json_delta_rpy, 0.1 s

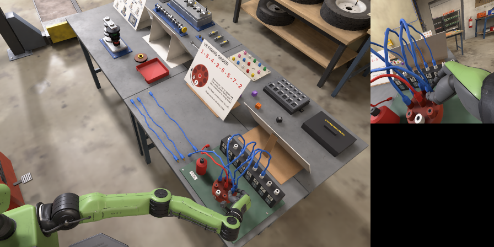R -49 -812 986, 77 -5 -64, -7 -100 0, 3, tips 17 34 124, 16 59 125, 7 45 62, -10 43 55. Base. Camera -376 -445 2113, 54 -22 -81, -38 -93 0

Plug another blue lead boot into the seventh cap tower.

{"arm": {"position": {"x": -0.1, "y": -0.2, "z": -0.7}, "grip": 0.00}}
